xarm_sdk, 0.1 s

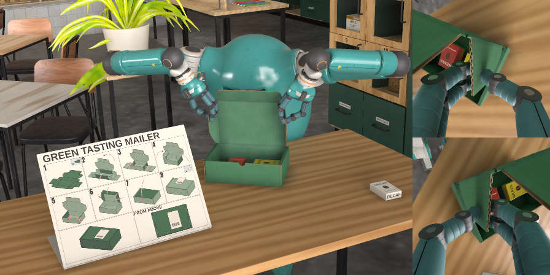R 409 -33 973, -22 42 -88, 22 90 38, 0, tips 0 -8 144, 12 6 147, -12 6 147. L 380 220 973, -13 -45 -88, -43 83 -36, 0, tips 0 6 144, 12 -8 146, -12 -8 147. Base. Camera 2230 705 1608, -87 -36 -34, -37 93 -5
right.set_servo_cartesian([408.5, -33.3, 973.3, 156.8, -17.0, 173.4])
right.set_gripper_position(0)
right.move_thumb(0.0, -7.9, 143.9)
right.move_index(11.5, 6.2, 146.8)
right.move_middle(-11.5, 6.1, 146.6)
left.set_servo_cartesian([379.7, 219.9, 972.9, -157.6, -17.7, -160.0])
left.set_gripper_position(0)
left.move_thumb(0.0, 6.1, 143.9)
left.move_index(11.5, -7.9, 146.2)
left.move_middle(-11.5, -8.2, 146.5)
base.move(0.0, 0.0, 0.0)

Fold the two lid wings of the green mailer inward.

right.set_servo_cartesian([413.5, -21.5, 967.8, 151.1, -17.9, 187.1])
right.move_thumb(0.0, 11.8, 134.0)
right.move_index(11.5, -14.3, 136.6)
right.move_middle(-11.5, -8.4, 138.3)
left.set_servo_cartesian([387.5, 209.0, 968.4, -151.3, -18.6, -173.9])
left.move_thumb(0.0, -12.9, 133.9)
left.move_index(11.5, 11.1, 137.2)
left.move_middle(-11.5, 9.8, 137.5)
